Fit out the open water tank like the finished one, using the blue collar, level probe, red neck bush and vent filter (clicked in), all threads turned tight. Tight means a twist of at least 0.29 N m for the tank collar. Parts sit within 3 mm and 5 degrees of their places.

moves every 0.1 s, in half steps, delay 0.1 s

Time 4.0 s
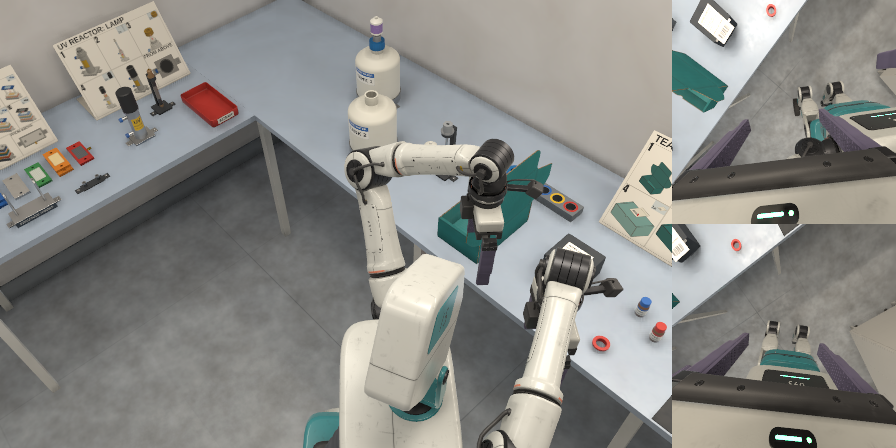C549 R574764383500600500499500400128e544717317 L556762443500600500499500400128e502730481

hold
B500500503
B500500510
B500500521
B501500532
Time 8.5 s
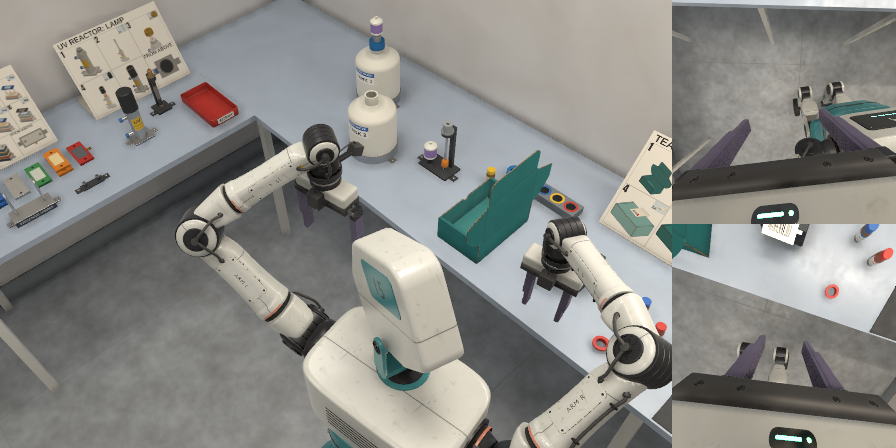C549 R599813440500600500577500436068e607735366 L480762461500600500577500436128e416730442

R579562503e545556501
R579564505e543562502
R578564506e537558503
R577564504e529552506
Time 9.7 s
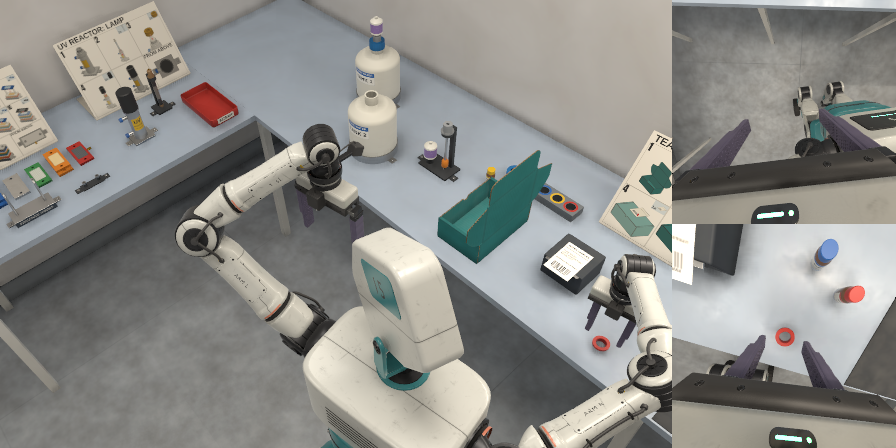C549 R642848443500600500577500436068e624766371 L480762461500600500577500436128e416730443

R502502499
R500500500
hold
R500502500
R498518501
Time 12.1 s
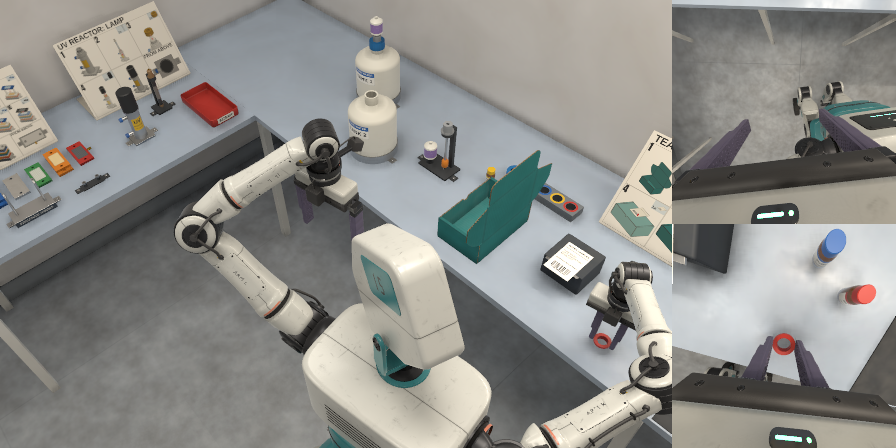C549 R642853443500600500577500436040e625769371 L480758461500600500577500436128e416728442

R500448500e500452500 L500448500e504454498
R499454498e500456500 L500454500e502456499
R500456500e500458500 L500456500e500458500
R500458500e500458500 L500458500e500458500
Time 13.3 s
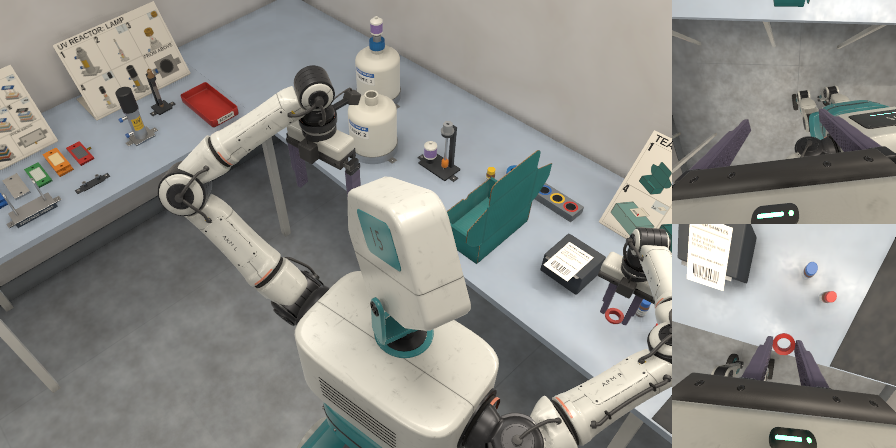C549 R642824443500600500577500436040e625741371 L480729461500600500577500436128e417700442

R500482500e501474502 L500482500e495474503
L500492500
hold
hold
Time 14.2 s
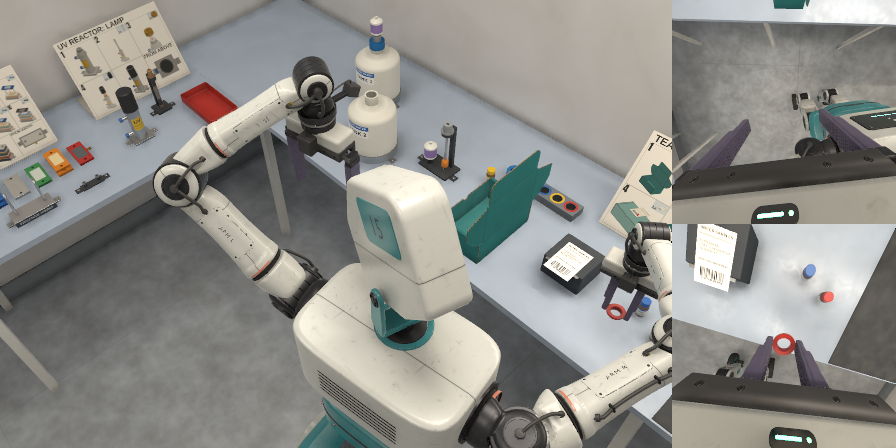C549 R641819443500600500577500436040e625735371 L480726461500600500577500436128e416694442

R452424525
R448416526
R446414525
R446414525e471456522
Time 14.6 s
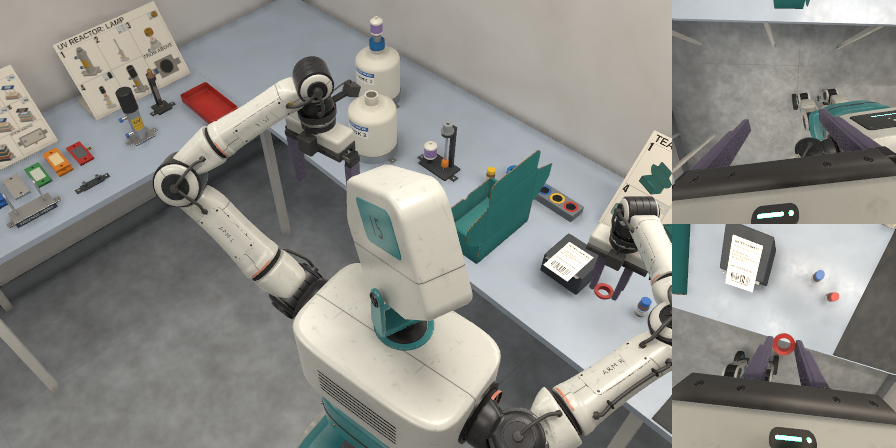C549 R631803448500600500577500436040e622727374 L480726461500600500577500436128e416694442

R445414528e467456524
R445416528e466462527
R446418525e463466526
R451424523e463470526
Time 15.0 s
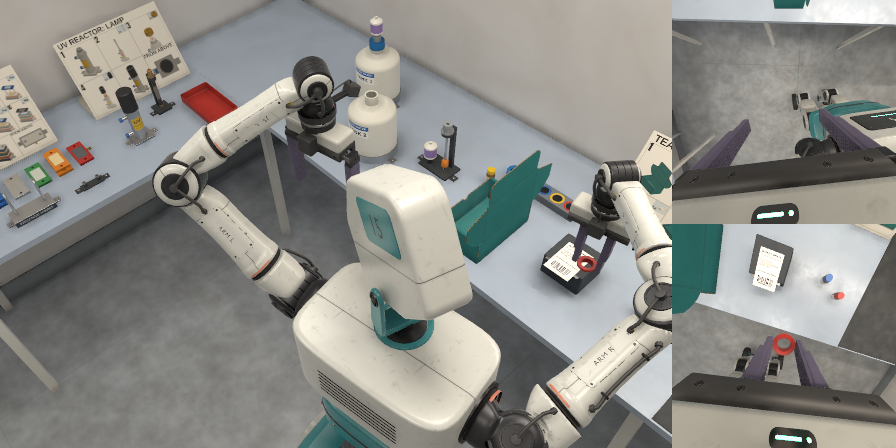C549 R619784454500600500577500436040e615718379 L480726461500600500577500436128e416694442

R459434521e467476524
R470454516e474482519
R482474508
R493488503
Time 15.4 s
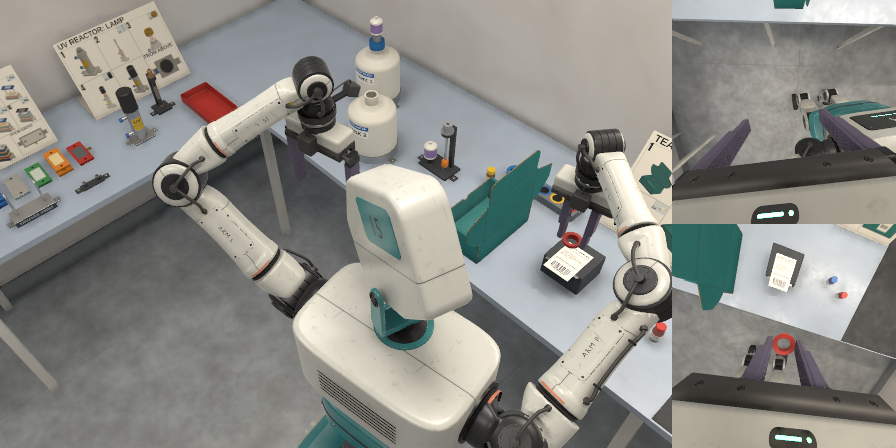C549 R609770458500600500577500436040e608712384 L480726461500600500577500436128e416694442

hold
hold
R500500500
hold
B500500505
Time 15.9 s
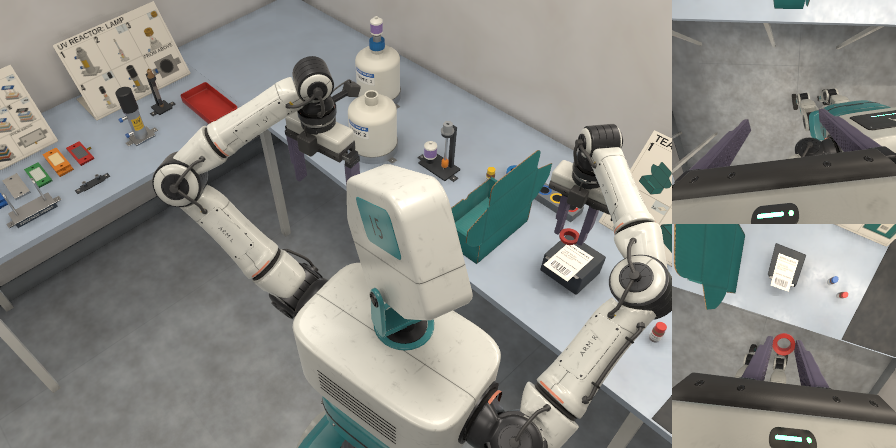C549 R608769459500600500577500436040e607712384 L480726461500600500577500436128e416694442

B500500514
B500500524
R499500503 B500500533
R499500503 B500500542
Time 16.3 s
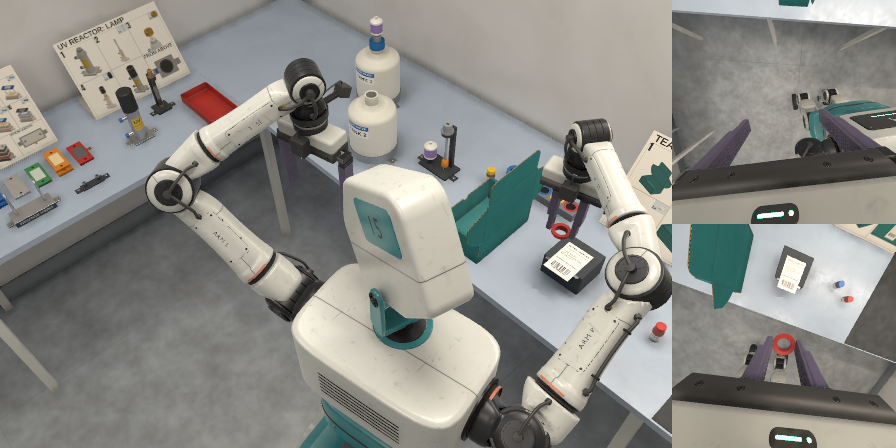C549 R603769464500600500580500440040e606712388 L475726459500600500580500440128e413694439

R498500501 L497500499 B500500550
B500500558
R498498501 B500500564
B500500569
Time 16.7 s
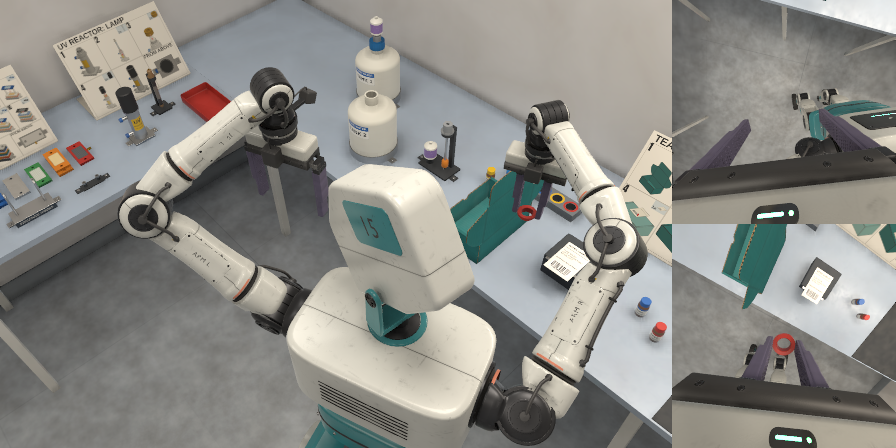C549 R586769480500600500589500454040e602712404 L461726454500600500589500454128e404694425

R498500501 B500500573
B500500577
B500500579
B500500579
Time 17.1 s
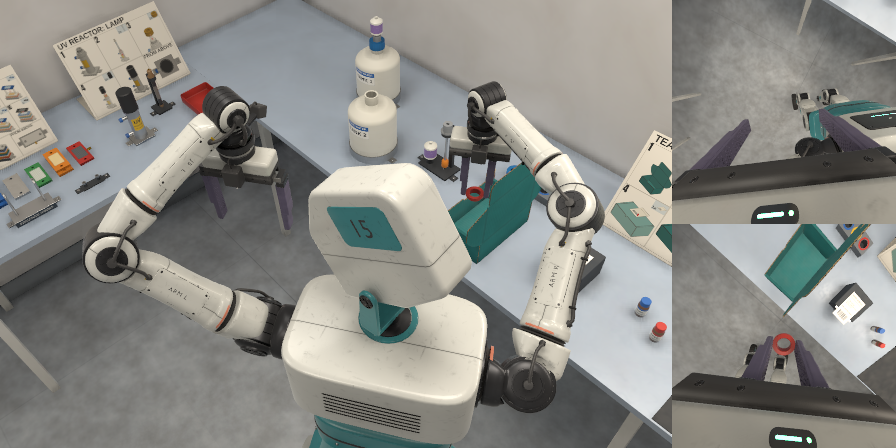C549 R559769496500600500597500475040e591712426 L443726442500600500597500476128e394694401

B500500577
B500500575
B500500572
B500500568
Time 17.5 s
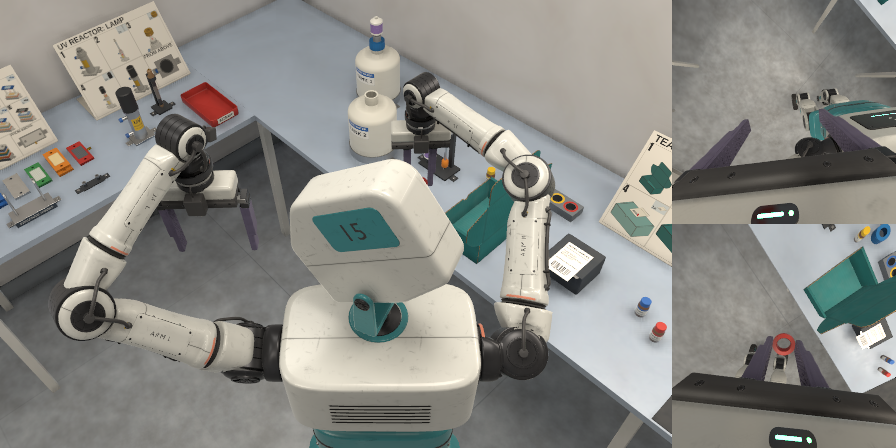C549 R527769506500600500600500499040e575712446 L427726426500600501600500499128e389694375

B500500563
B500500556
B500500548
R503500501 B500500540
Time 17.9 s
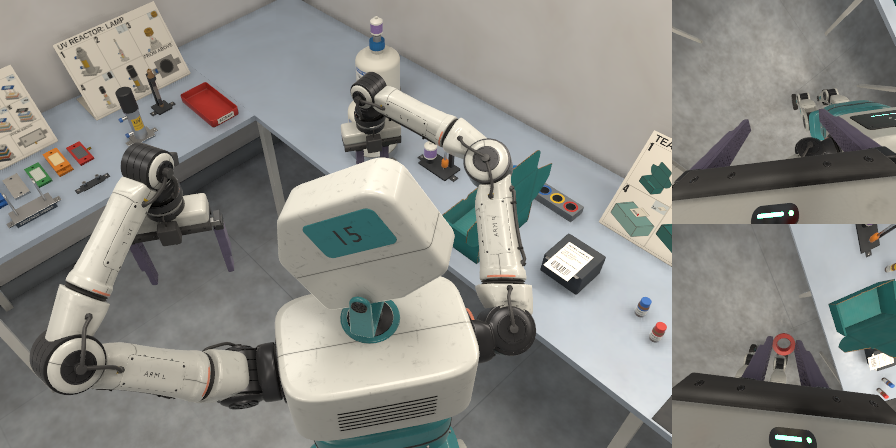C549 R501769509500600500598500518040e559712459 L418726411500600501598500518128e391694353

L501500502 B500500531
B500500521
R502500499 B500500512
L501500502 B502500507
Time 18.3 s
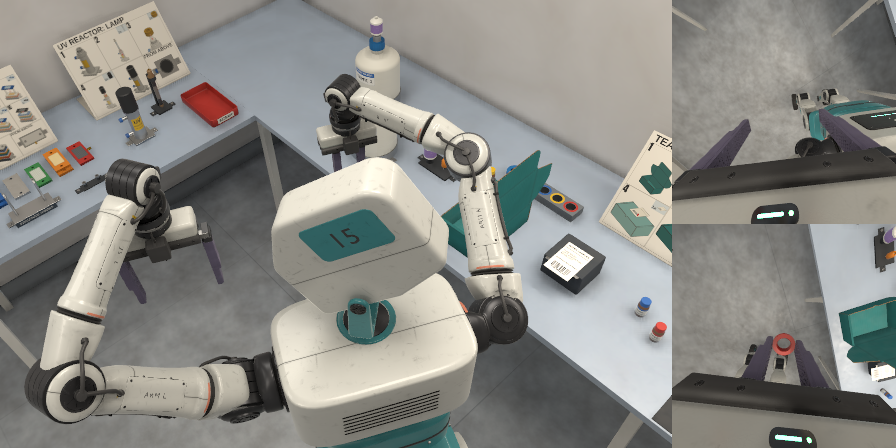C549 R489769508500600500597500526040e550712464 L415726404500600501596500526128e393694342

R503500501 B511500512
R501500502 B524500525
R495502504 B537501540
L495502504 B547502552
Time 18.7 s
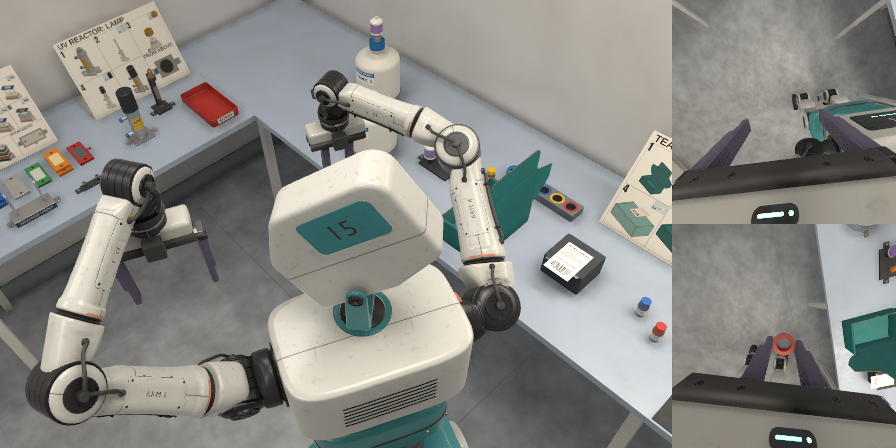C549 R480768514499600501595500531040e545712471 L411726406500600501595500532128e393694342

B555503560
B559504565
R498502501 B561504567
B559504566
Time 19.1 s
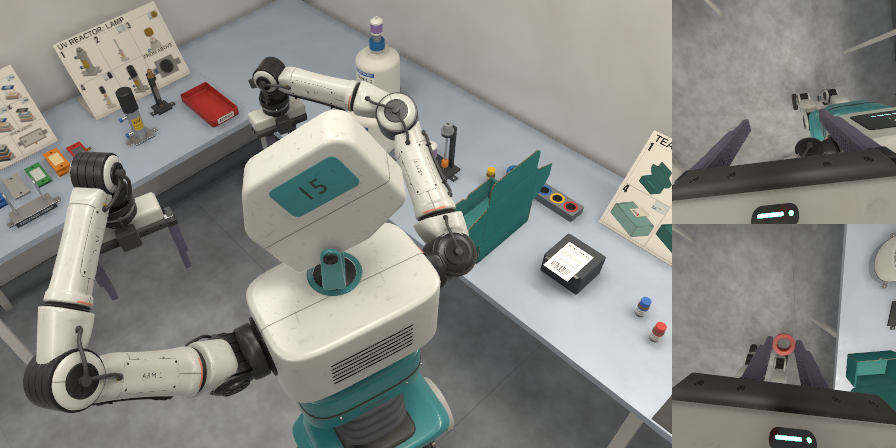C549 R444769531500600500587500549040e518712499 L397726411500600501587500549128e391694345

B555503561
B548503553
B538502543
B527501530
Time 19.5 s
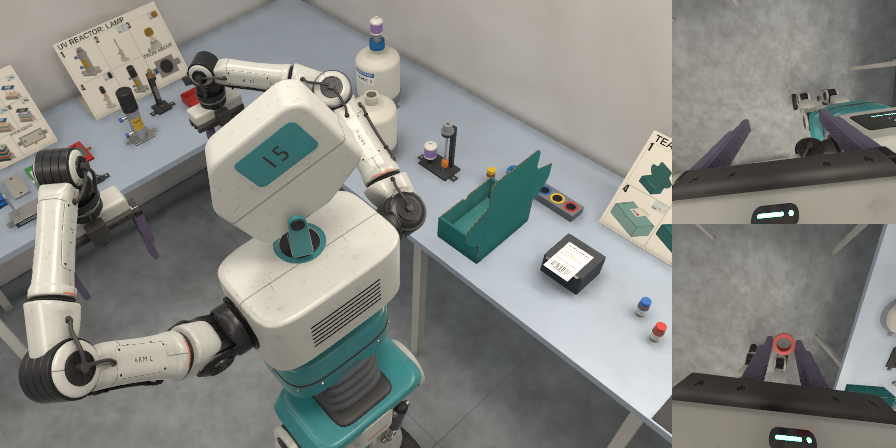C549 R408769540500600500577500564040e484712523 L383726414500600500577500564128e389694348

R504496498 B514500516
R506496499 L504498500 B505500502
B506500490
B513500480
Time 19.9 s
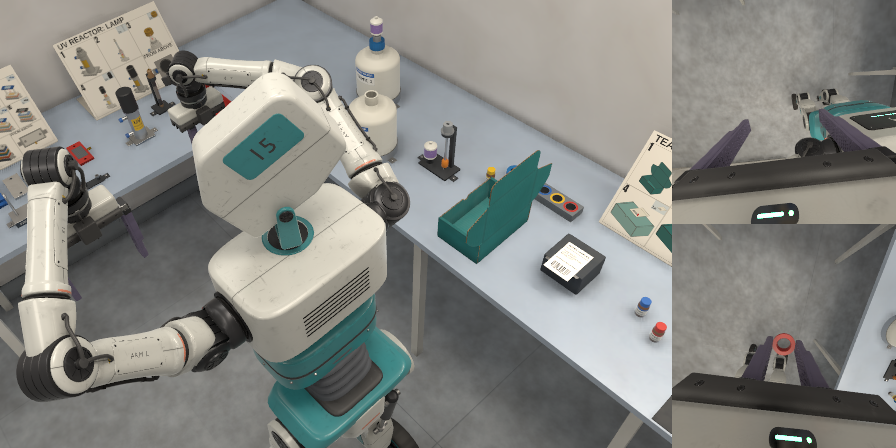C549 R400768541500600500575500566040e473712529 L379726415500600500575500567128e388694349

B522499471
R498506505497500499500 B529499461
B536498453
R502500504 L501500502 B541498445
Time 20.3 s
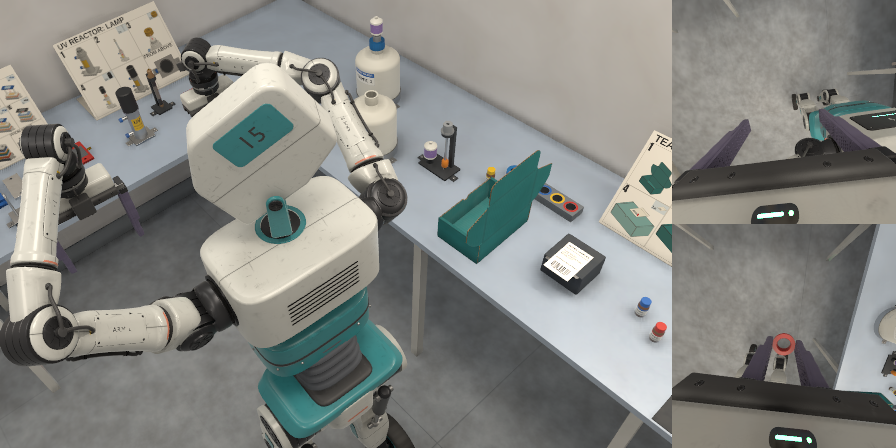C549 R406769556500600500581500558040e477712535 L373726433500600501581500559128e377694363

B546498438
B550497432
B553496428
R503500501 L502500504 B555496424
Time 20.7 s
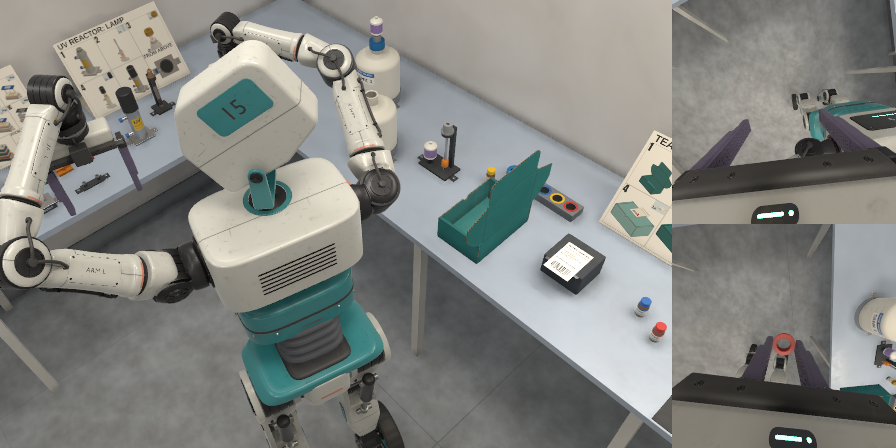C549 R421768584500600500591500541040e486712549 L364726469500600501591500542128e355694398

B557496422
R502500499 B557496422
B556496423
B555496425
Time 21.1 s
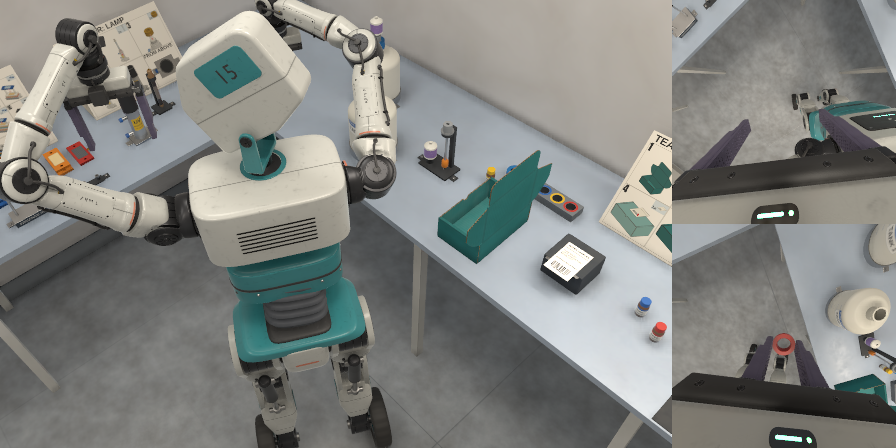C549 R447769612500600500598500518040e502712562 L364726515500600500598500519128e339694448

B553496428
B549497432
B544497438
R499498498 B540498445
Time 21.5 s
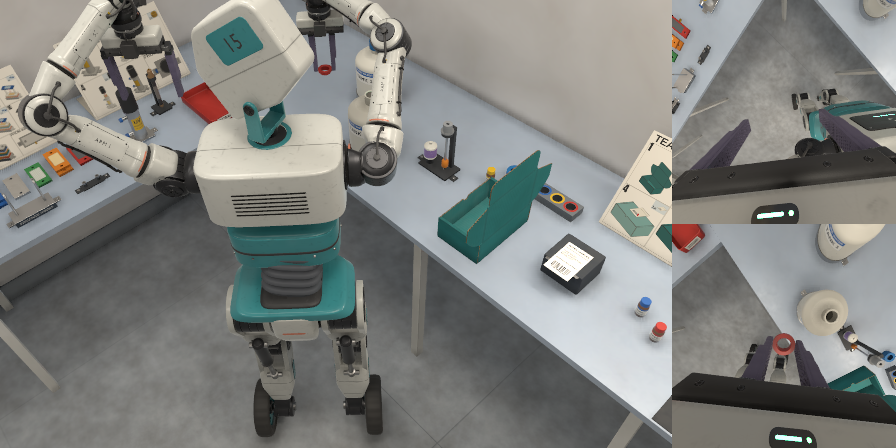C549 R476769632499600500600501496040e519712572 L373726555500600500600500497128e334694496

B534499453
L499500498 B528499462
B521499471
R498498496 B514500481
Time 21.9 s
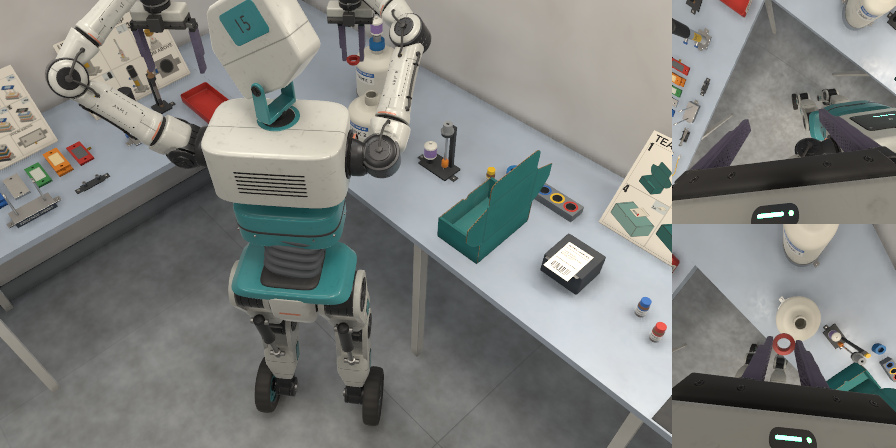C549 R496769641499600500599500483040e531712576 L384726579500600500599500483128e337694528

B506500491
R496498500 L496500495
hold
hold
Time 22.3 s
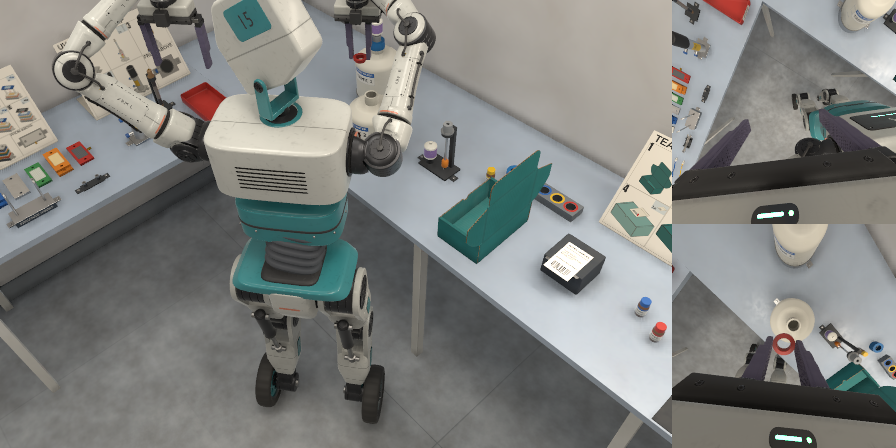C549 R499769642500600500598500481040e533712576 L386726582500600500598500481128e339694536

hold
hold
hold
R506522499
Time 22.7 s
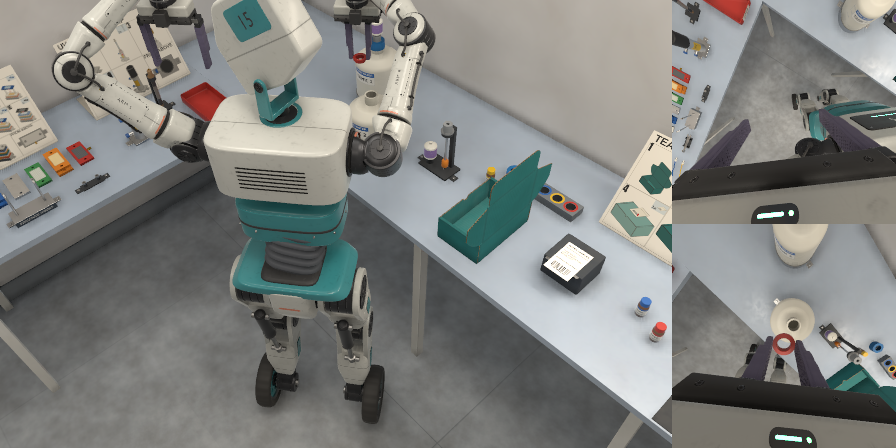C549 R499769642500600500598500481040e533712576 L386726582500600500598500481128e338694536

R514546502
R521568503
R526582503
R526588503
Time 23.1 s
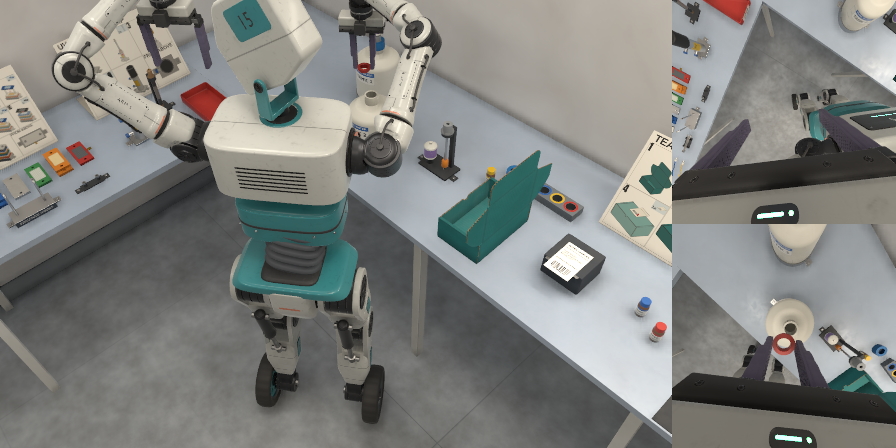C549 R503780643500600500598500481040e537716577 L386726582500600500598500481128e338694536

R523584502
R513570500e514520502
R504552500e506514504
R500534500
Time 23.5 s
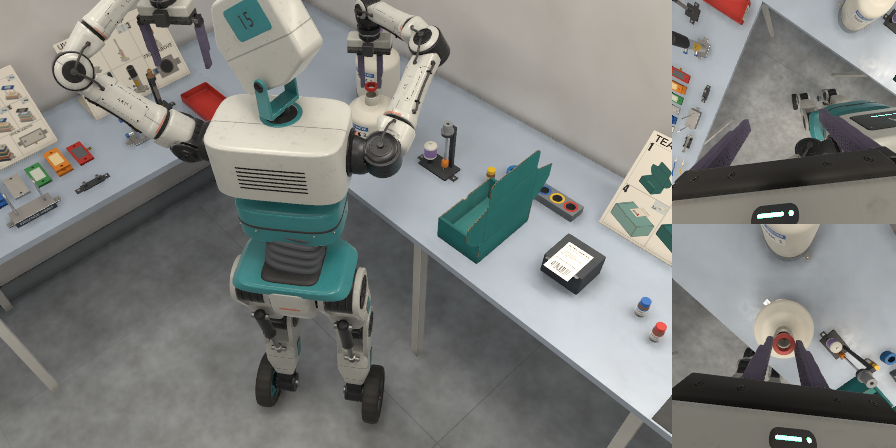C549 R507797643500600499598500480040e543723578 L386726582500600500598500481128e338694536

R500526500
R500520500
R500518500
R500512500
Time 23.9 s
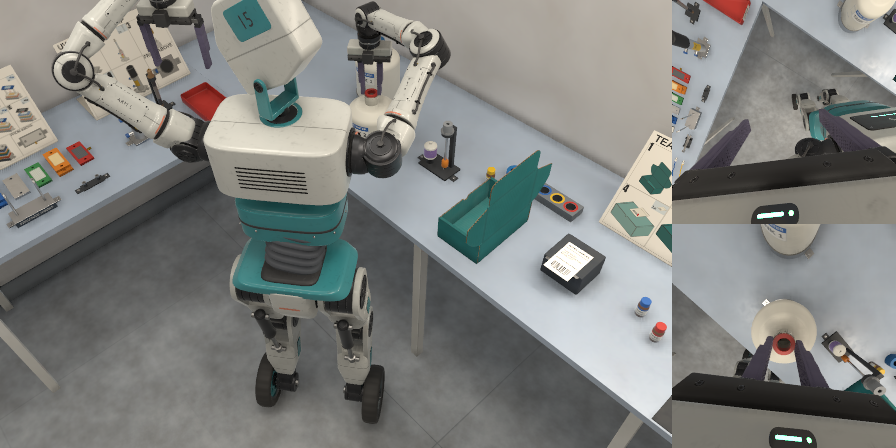C549 R506803643500600500598500481040e543725578 L386726582500600500598500481128e338694536

hold
hold
R500504500500500500521
R502502499
hold
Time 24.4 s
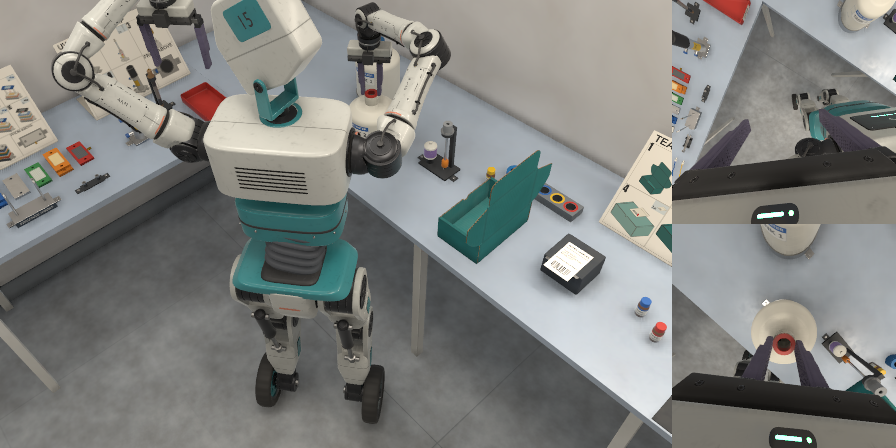C549 R506803643500600500598500481042e544725578 L386726582500600500598500481128e338694536

R500500500
hold
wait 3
R509480496
R521464488
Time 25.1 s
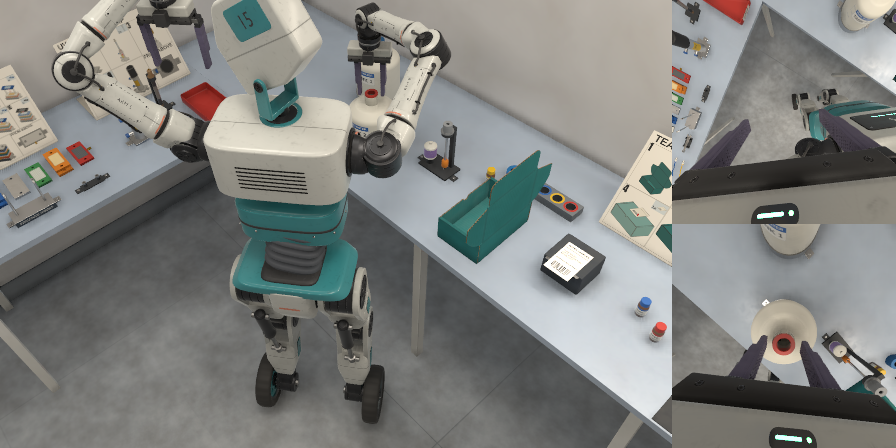C549 R506803643500600500598500481061e544725578 L386726582500600500598500481128e338694536

R544472471500504500500
R566488456500508500500
R580498449498508501500e563490446
R582502449497506499500
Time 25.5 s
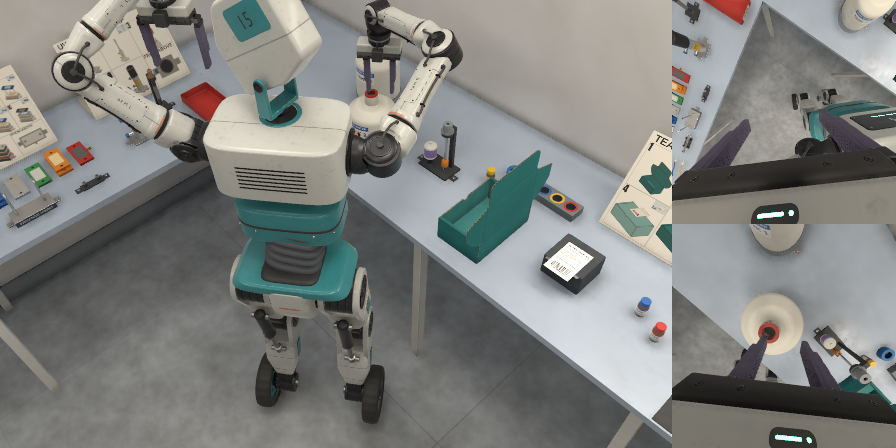C549 R516798637500600501597500477061e552722572 L385726582500600500598500481128e338694536

R579504448499506498500
R581508447500508500500
R583512446498508501500
R581514447497508499500e548512438
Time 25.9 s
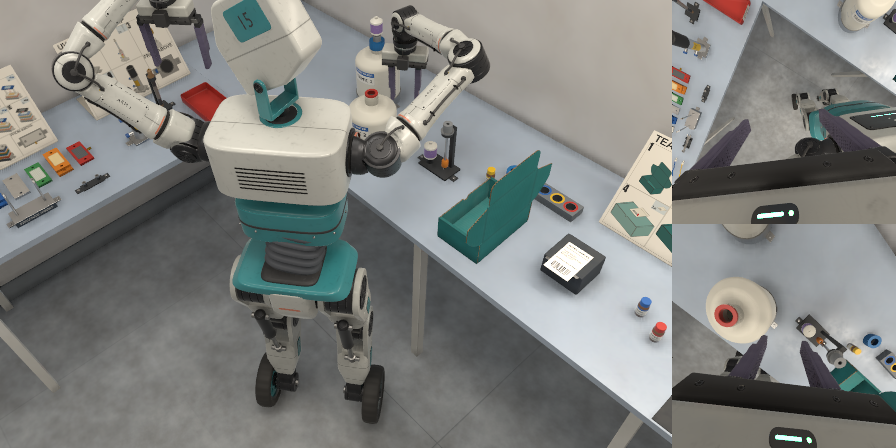C549 R534798626500600501596500472061e566723558 L385726582500600500598500481128e338694536

R580512449499508498500e543512436
R580512449499506498500e538516436
R573512453498506501500e533522443
R561510461498506501500e530534451
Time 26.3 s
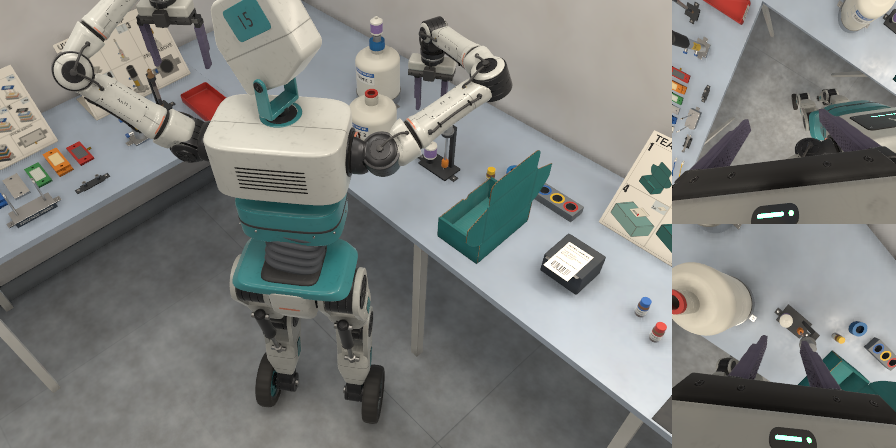C549 R552801614500600501594500467061e577726543 L386726582500600500598500481128e338694536

R544506471499504498500
R528504480499502498500
R514502491
hold
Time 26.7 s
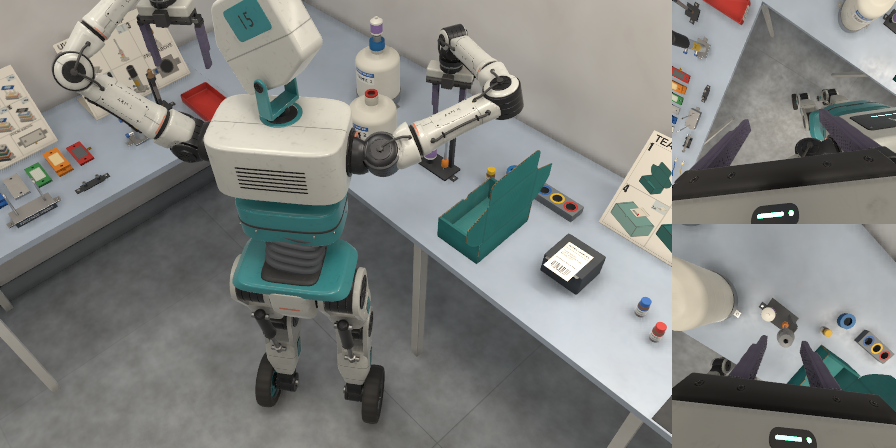C549 R563803608500600500593500464061e582732535 L386726582500600500598500481128e338694536

hold
hold
R500516500
R500532500
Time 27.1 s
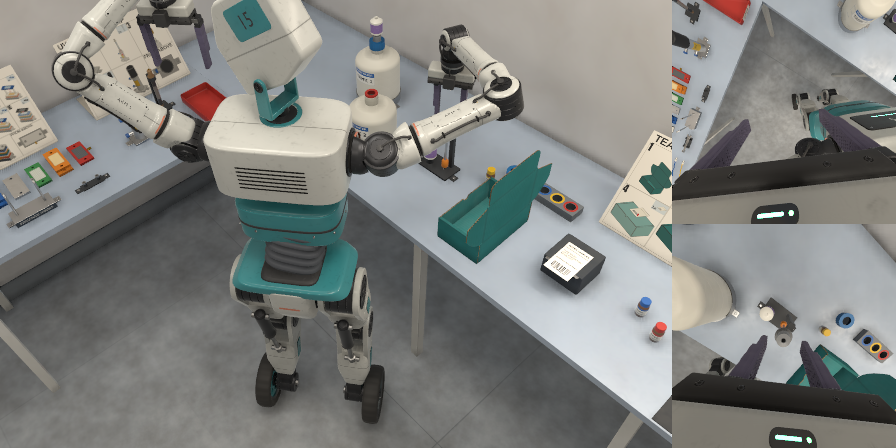C549 R563803607500600500593500464061e582732535 L386726582500600500598500481128e338694536

R500538500
R500536500
R500532500
R500526500
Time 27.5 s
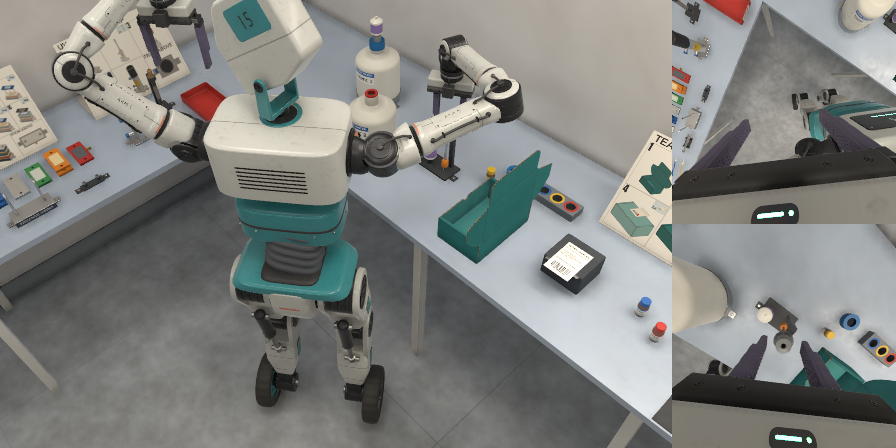C549 R563812607500600500593500464061e582734535 L386726582500600500598500481128e338694536

R500514500
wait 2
R500500500500500500460
R500500500500500500460
R500502500500500500460
hold
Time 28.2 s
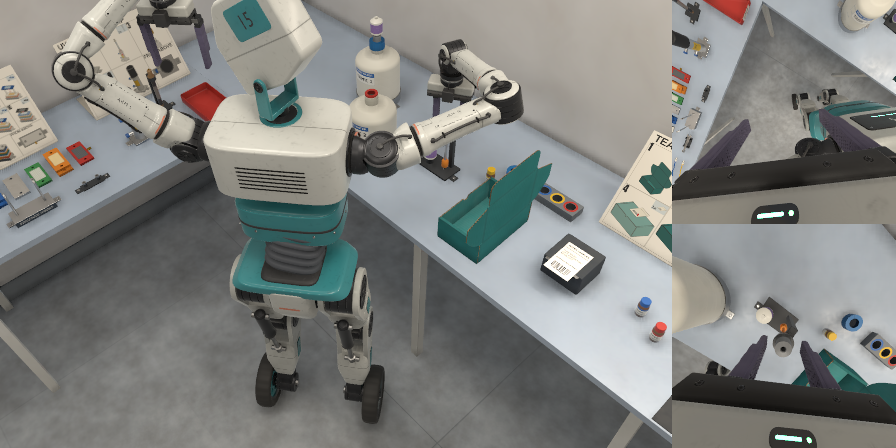C549 R563814607500600500593500464061e582735536 L386726582500600500598500481128e338694536

hold
R500500500500500500460
hold
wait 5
R500478500
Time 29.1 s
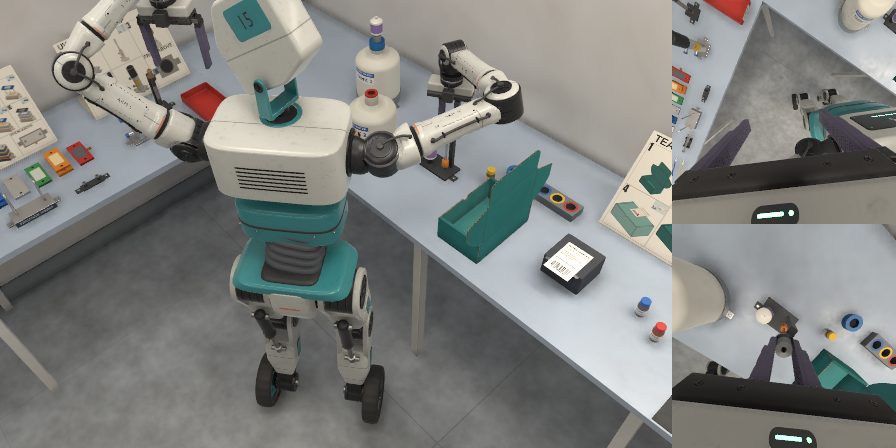C549 R563814607500600500593500464028e582735536 L386726582500600500598500481128e338694536

R498452501
R498428501
R500414500e494472496
R500406500e489462501
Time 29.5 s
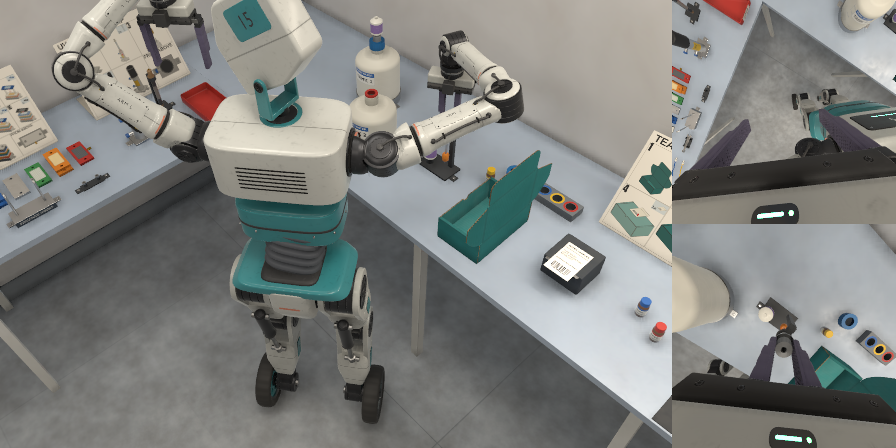C549 R563805607500600500593500464028e582733535 L386726582500600500598500481128e338694536

R500402500
R500400500
R498400501
R494404505
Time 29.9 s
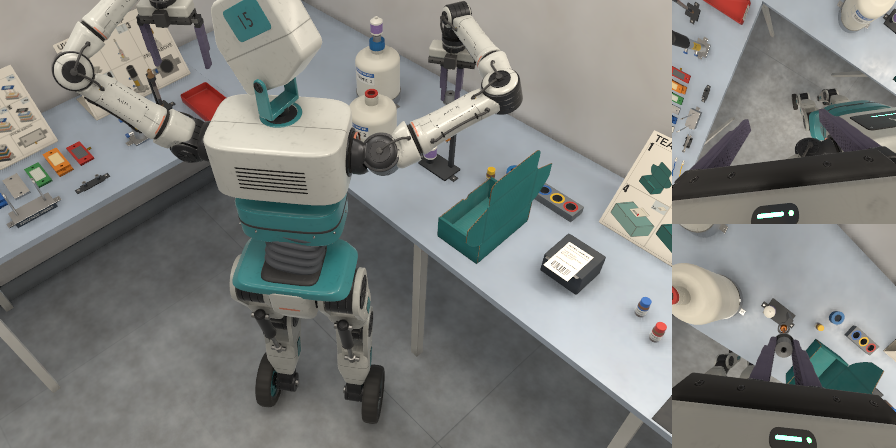C549 R563783607500600500593500464028e580726535 L386726582500600500598500481128e338694536

R482412513
R456436529e467458538
R433464545e459460550
R421482552e455470556
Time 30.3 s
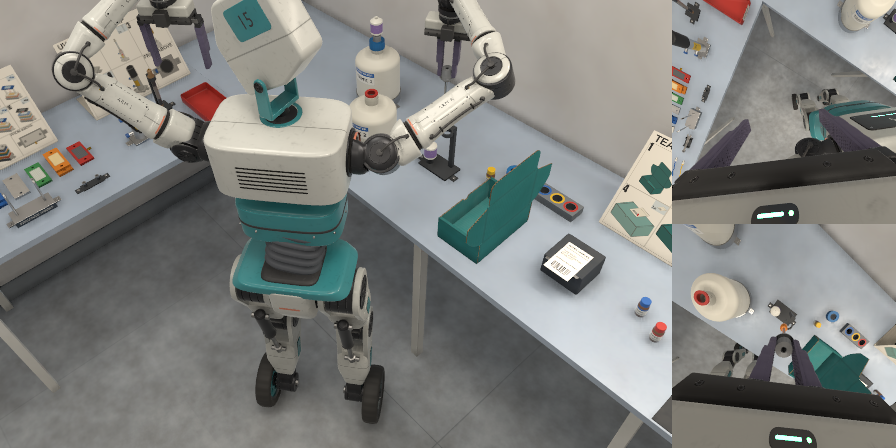C549 R558765611500600500593500464028e574717540 L386726582500600500598500481128e338694536

R417490554e454478557
R417492554e450480559
R417490554e444482559
R417490554e438486557
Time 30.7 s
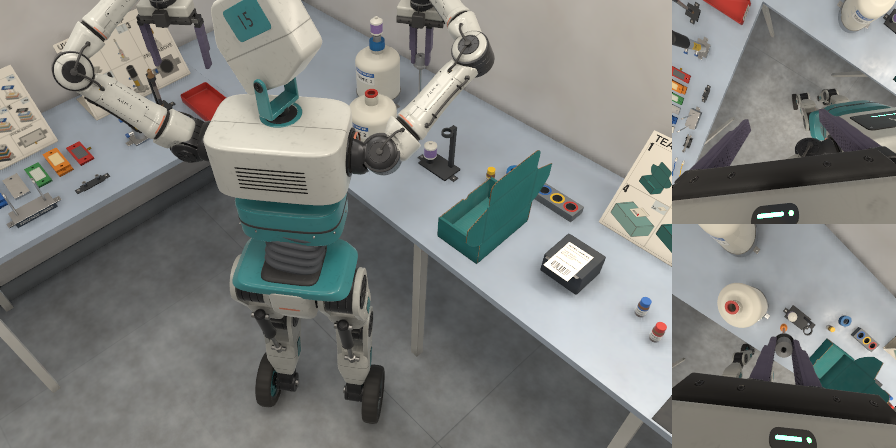C549 R540762622500600499593500464028e563712553 L386726582500600500598500481128e338694536

R417492554e434490557
R417490554
R418490551
R429492546
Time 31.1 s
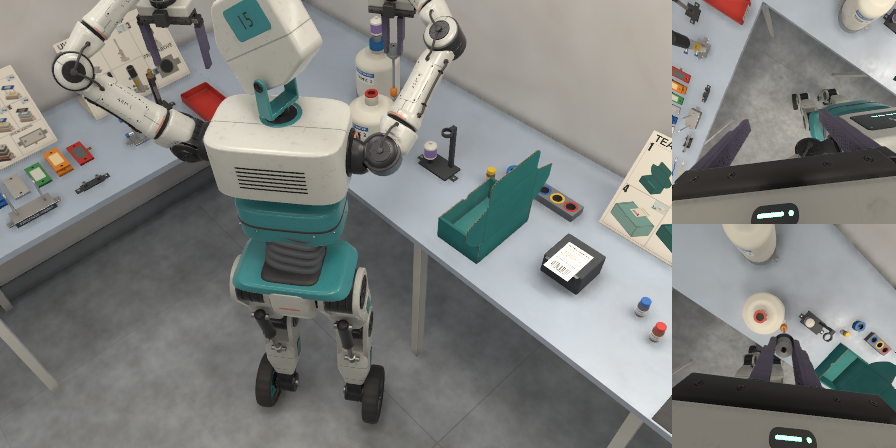C549 R521759634500600499593500464028e548709566 L386726582500600501598500481128e338694536

R443494538
R459496526
R474496516
R488498508
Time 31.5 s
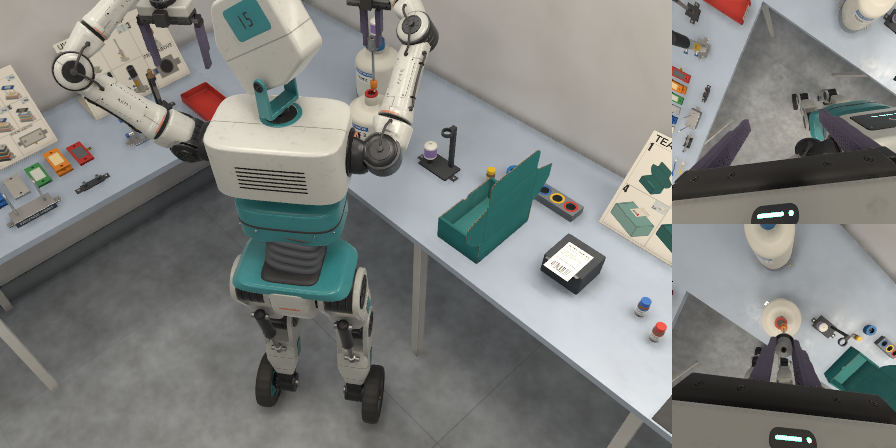C549 R508758642500600499593500464028e534710575 L385726582500600500598500481128e338694536

hold
hold
hold
R503514501
